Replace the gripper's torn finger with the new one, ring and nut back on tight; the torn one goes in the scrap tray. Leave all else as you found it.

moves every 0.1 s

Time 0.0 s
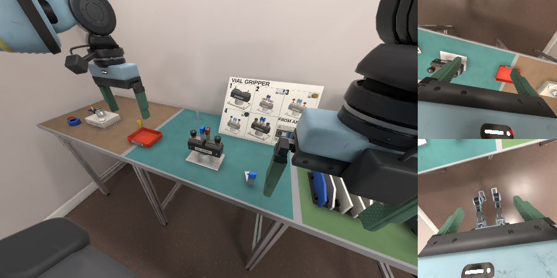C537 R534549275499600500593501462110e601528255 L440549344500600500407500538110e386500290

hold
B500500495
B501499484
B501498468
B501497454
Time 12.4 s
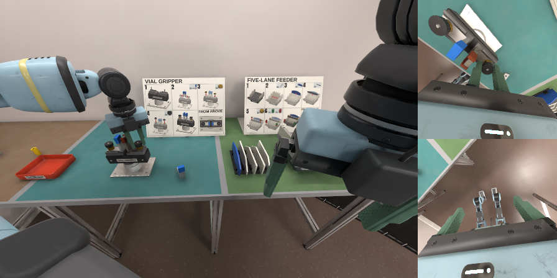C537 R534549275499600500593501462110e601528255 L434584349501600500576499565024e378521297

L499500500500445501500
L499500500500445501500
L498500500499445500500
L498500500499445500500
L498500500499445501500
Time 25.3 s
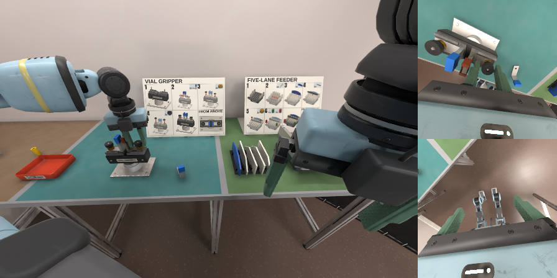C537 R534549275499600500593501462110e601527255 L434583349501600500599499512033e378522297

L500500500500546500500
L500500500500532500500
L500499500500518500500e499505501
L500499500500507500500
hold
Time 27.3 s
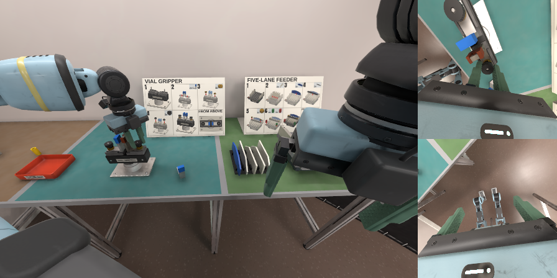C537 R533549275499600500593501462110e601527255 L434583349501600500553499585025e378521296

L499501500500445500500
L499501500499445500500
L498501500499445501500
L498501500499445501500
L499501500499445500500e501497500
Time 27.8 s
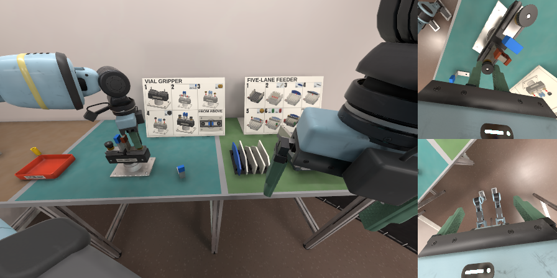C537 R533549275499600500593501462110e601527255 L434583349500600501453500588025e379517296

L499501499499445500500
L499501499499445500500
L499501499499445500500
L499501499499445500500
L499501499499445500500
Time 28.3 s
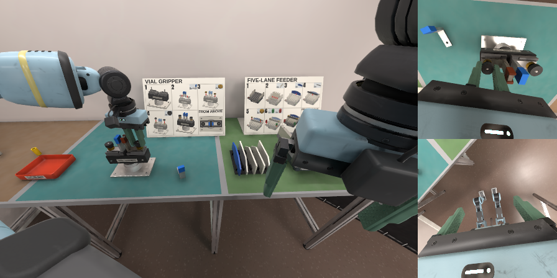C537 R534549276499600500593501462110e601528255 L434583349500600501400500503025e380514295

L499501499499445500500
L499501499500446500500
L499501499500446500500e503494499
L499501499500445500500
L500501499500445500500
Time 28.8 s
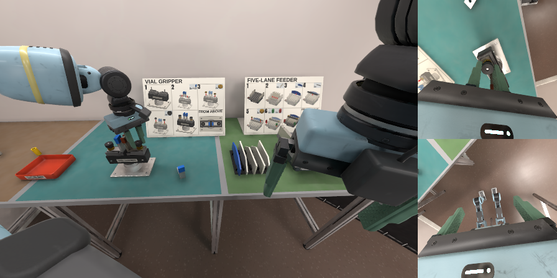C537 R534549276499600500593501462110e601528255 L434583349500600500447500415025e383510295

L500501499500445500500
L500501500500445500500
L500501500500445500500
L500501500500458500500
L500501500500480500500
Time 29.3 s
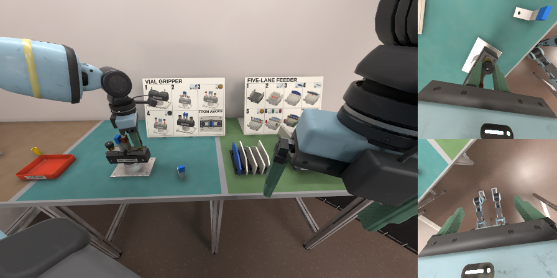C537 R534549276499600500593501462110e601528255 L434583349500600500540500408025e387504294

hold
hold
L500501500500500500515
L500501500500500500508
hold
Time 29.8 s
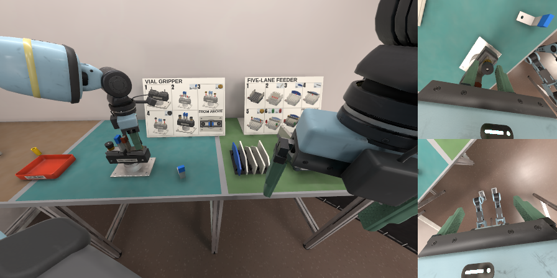C537 R534549276499600500593501462110e601528255 L434583349500600500544500410033e387503293

hold
L500500500500504500500
L500500500500523500500
L500500500500544500500
L500500500500553500500
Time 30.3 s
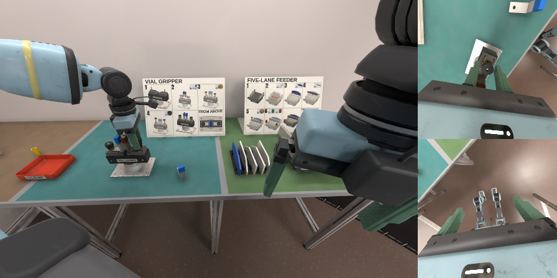C537 R534549276499600500593501462110e601528255 L434583349500600500511500401033e385506294

L500500500500554500500
L500500500500554500500
L500500500500554500500
L500500500500554500500
L499500500500554500500
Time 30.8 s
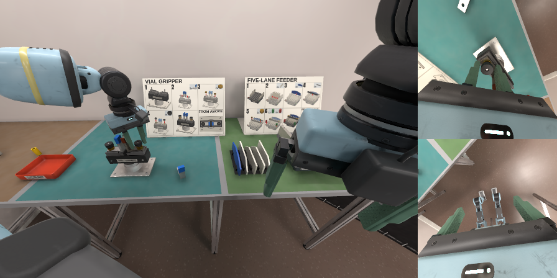C537 R534549276499600500593501462110e601528255 L434583349499600501420500439033e382512295

L500500500499554500500
L500500500499554500500
L500500501500554500500
L500501500500554500500
L500500500500554500500
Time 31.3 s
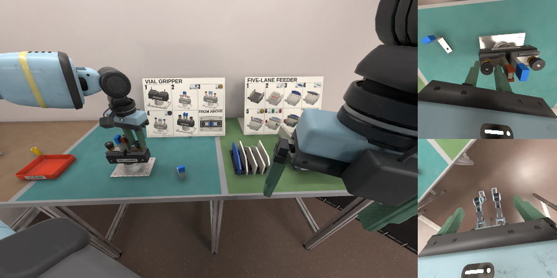C537 R534549276499600500593501462110e601528255 L434583349500600500404500528033e380516296

L500500500500554500500
L500500500500554500500
L500500500500554500500
L500500500500554500500
L500501500500553500500e497509501
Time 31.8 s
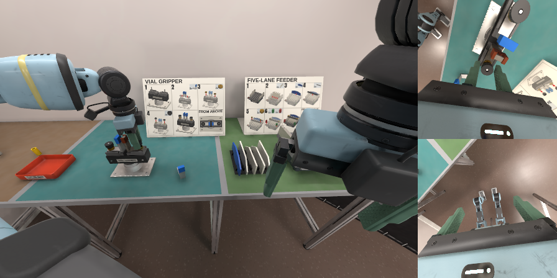C537 R534549276499600500593501462110e601528255 L434583349500600500484500599033e379519296

L500500500500554500500
L500500500499554500500
L501500500500554500500
L501500500500554499500
L500500499500554500500
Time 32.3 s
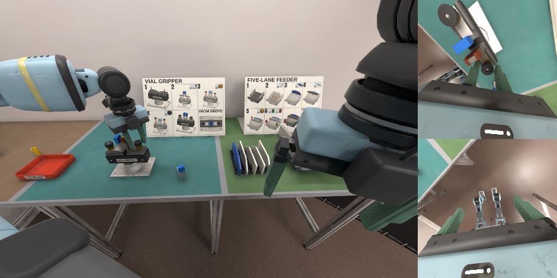C537 R533549275499600500593501462110e601527255 L434583349500600500577500564033e378521296

L499500500500554500500
L500500500500554500500
L500500500500551500500
L500500500500539500500
L500499500500525499500
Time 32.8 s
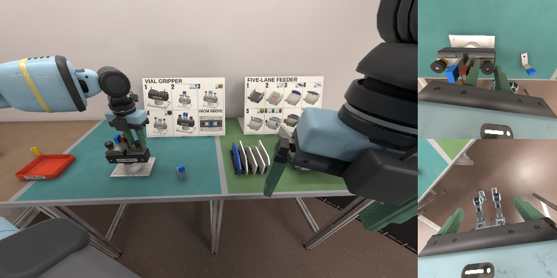C537 R533549275499600500593501462110e601527255 L434583349500600500597500477033e378523297

L500499500500512499500
L500500500
hold
L500500500500500501467
hold
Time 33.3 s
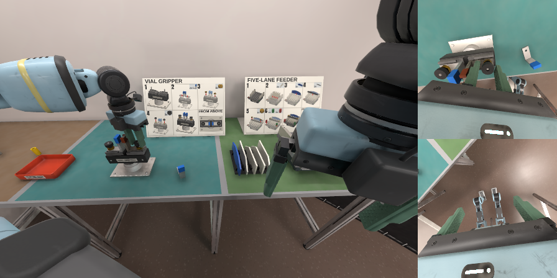C537 R534549275499600500593501462110e601527255 L434583349500600500594500466029e378523297

L500500500500500500500
hold
L499500500500498500500
L499498500500492500500
L500495500500482500500e499502500
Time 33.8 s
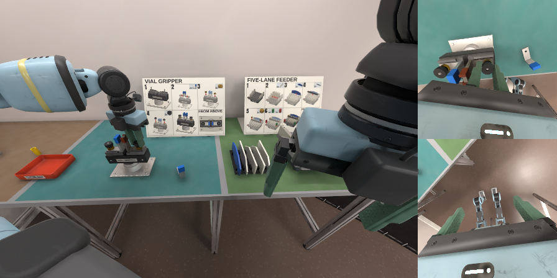C537 R533549275499600500593501462110e601527255 L434583349500600500596500471024e377523297

L500495500500466500500
L499495500500453500500
L499495500500447500500
L499495500500446500500
L499495500500445501500
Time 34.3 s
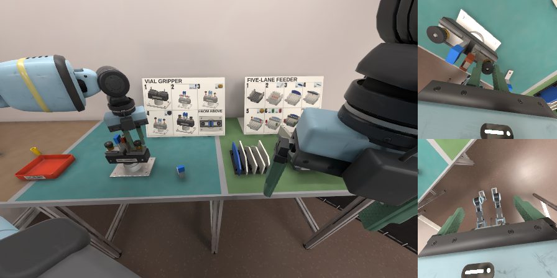C537 R533549275499600500593501462110e601527255 L434583349501600500585499552024e377522296

L499495500500445501500
L499495500500445501500
L499495500500445501500e501496499
L499495500500446501500
L499495500500446501500
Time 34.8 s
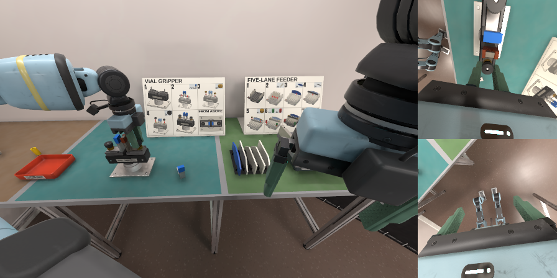C537 R534549275499600500593501462110e601527255 L434583349501600500499500600024e378519296

L499495500500445501500
L498495500500445500500
L499495499500445500500
L499495499500445501500
L499495499499446500500
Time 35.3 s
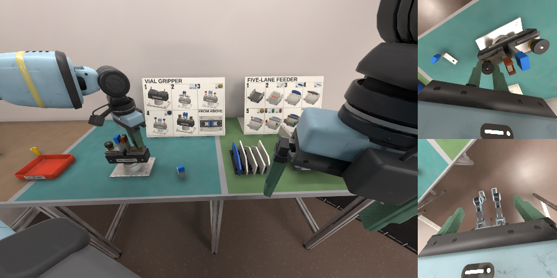C537 R534549275499600500593501462110e601527255 L434583349500600501414500550024e380516295

L499495499500446500500e502494499
L499495499500445501500e502494499
L499495499499445500500
L499495499500445500500
L499495499500445501500
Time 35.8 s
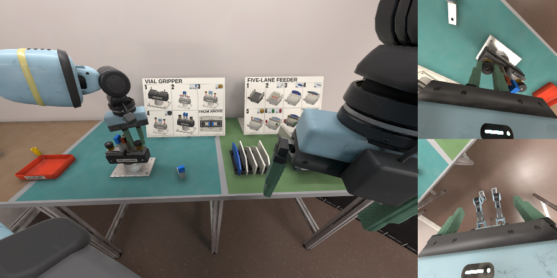C537 R534549275499600500593501462110e601528255 L434583349500600500412500452024e381512294

L499495499500445501500
L499495499500446501500
L500495499500446500500
L500495499500445500500
L500495500499445500500
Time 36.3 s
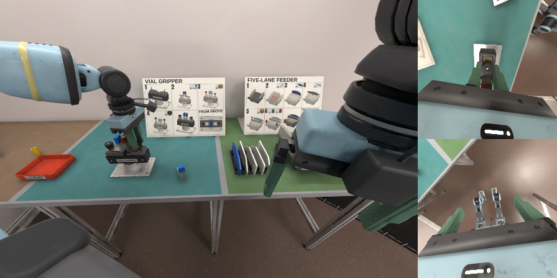C537 R534549275499600500593501462110e601528255 L434583349500600500486500401024e384506293

L500497500499449500500
L500500500500469501500
hold
L500500500500499500500
hold
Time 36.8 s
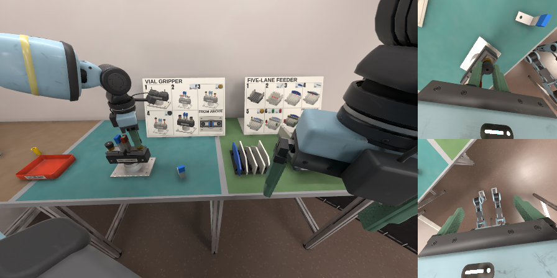C537 R534549276499600500593501462110e601528255 L434582349500600500544500410024e387503293

hold
L500497500500500500500
L500492500
L500487500
L502485499500501500500
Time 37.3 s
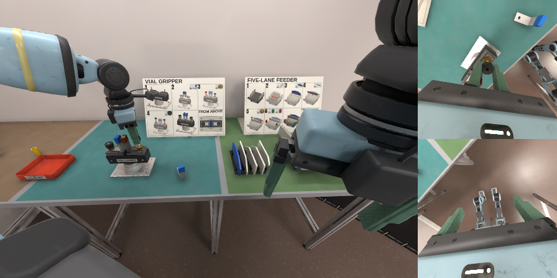C537 R534549276499600500593501462110e601528255 L434578349500600500544500410024e387502292

L511488495500507500500
L521495491500513500500
L529508487500520500500
L534520485500526500500
L530531487500528500500
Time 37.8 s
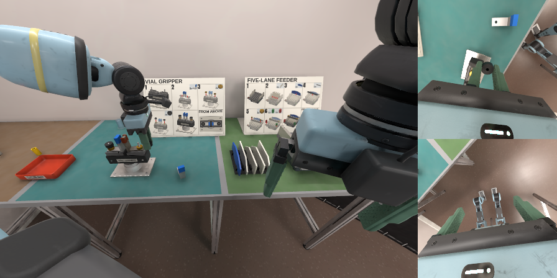C537 R534549276499600500593501462110e601528255 L448581343499600500510500400024e392500295

L523538490500528499500
L516542493500528499500
L511543495500527499500
L506540497500523500500
L503534499500517500500
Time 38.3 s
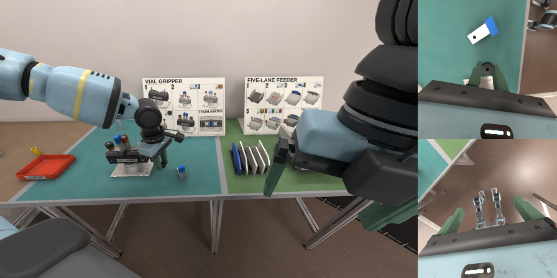C537 R534549275499600500593501462110e601528255 L454604340499600500462499408024e398508304

L501526500500509500500
L500520500
L500515500
L500511500
L500507501
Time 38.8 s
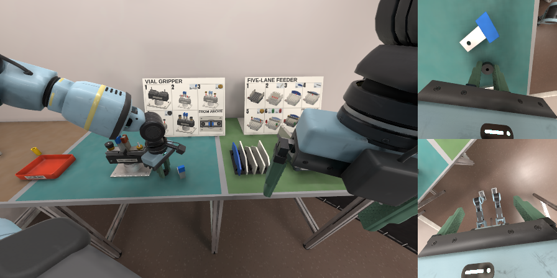C537 R534549276499600500593501462110e601528255 L455613340499600500457500409024e401513308

L499504500
hold
hold
L499503500500500500514
L499503500500500500507
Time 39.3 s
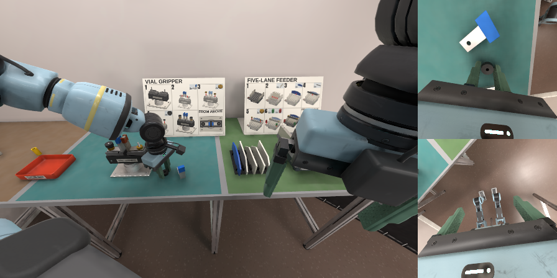C537 R534549276499600501593501462110e601528255 L455613340500600500457500410029e401513309

hold
hold
L500498500
L500494500
L500489499
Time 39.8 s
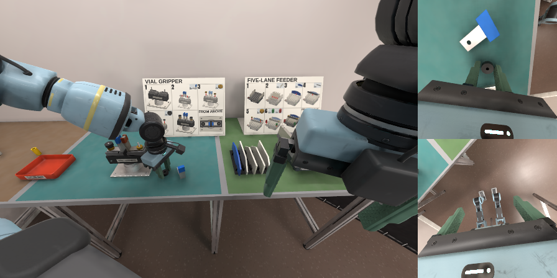C537 R534549276499600500593501462110e601528255 L454612340500600500457500409031e400513308

L500484499
L500478500500501500500
L499472500500507500500
L498467501500514500500
L495462502499520500500
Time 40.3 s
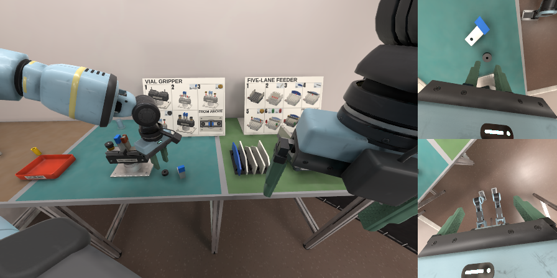C537 R534549276499600500593501462110e601528255 L454599340500600501448500415031e396508304

L491458504499525500500
L486459507500528500500
L480462509500529500500
L473468512500528500500
L468477514500527500500
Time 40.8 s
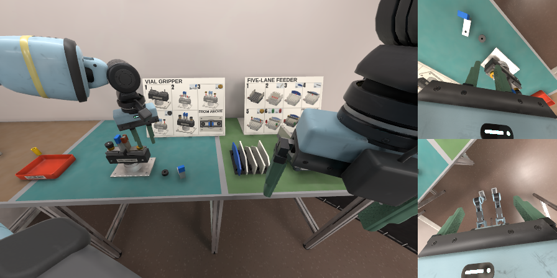C537 R534549276499600500593501462110e601528255 L443577345501600501410501456031e386508296

L469490514500523501500
L474501512500517501500
L485512507500509501500
L495519502500503500500
L500520500e499509504
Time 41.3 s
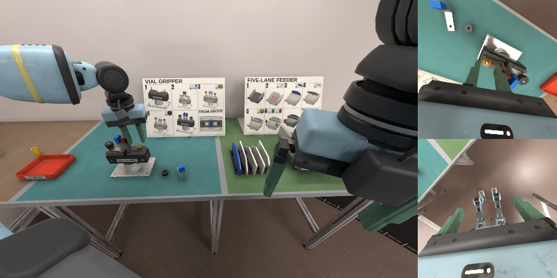C537 R534549276499600500593501462110e601528255 L434581349500600500403500476031e380513295

L500517500e500508504
L500513500e500505503
L500509500e500503502
L501505500
L500503500500500500469
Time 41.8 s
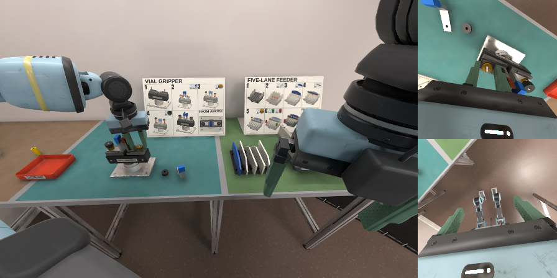C537 R534549275499600500593501462110e601528255 L434586349500600500403500476031e380516296

hold
hold
hold
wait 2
L500493500
L500485500
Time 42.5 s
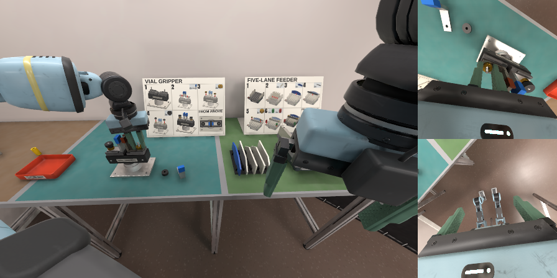C537 R534549275499600500593501462110e601528255 L434585349500600500403500476020e380516296

L500476500
L502473500500501501500
L513480503500507501500
L525491507500514500500
L534507510500520500500
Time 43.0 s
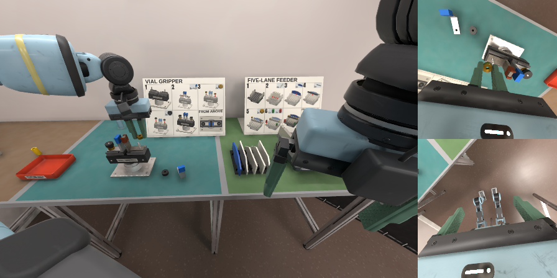C537 R534549275499600501593501462110e601528255 L439575351500600500401500487020e385510297

L537519511500525500500
L533530510500528499500
L526537508500529499500
L518542506500528499500
L513544504501527499500
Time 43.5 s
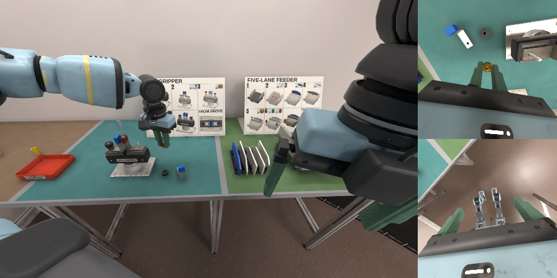C537 R534549275499600500593501462110e601527255 L455592355500600499407500537020e399514308

L507542502501523500500
L503536500500517500500
L501528500500509500500
L500522501
L500516500
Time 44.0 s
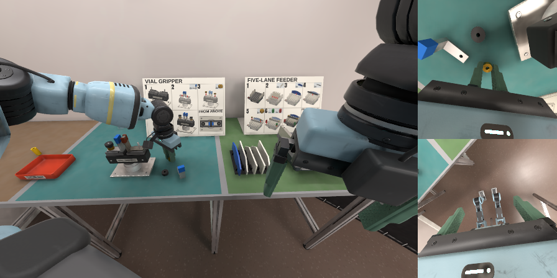C537 R534549275499600500593501462110e601527255 L457609356500600500420500561020e403522313

L500512500
L500508500
L500504500
hold
hold
L499503500500500500516
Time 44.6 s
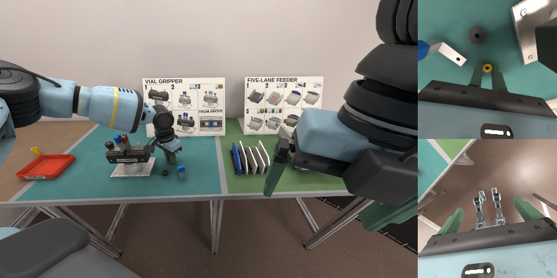C537 R534549275499600501593501462110e601528255 L457613356500600500420500560020e403523314

hold
L500502500
hold
L501498499
L501492499
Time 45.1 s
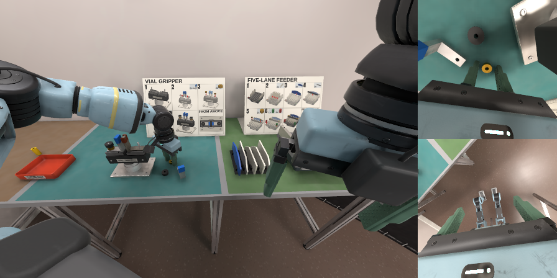C537 R534549275499600500593501462110e601528255 L457614356500600500420499561036e403523314

L500485500
L500479500
L500475500500502500500
L499471500500507500500
L497466499500512500500
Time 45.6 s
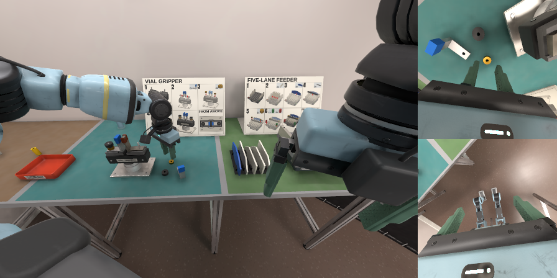C537 R534549275499600500593501462110e601528255 L457602356500600501423499564036e401519311

L494462498500516500500
L490460497499518500500
L486461497499519500500
L481464497500519500500
L476467495500519500500e478500486
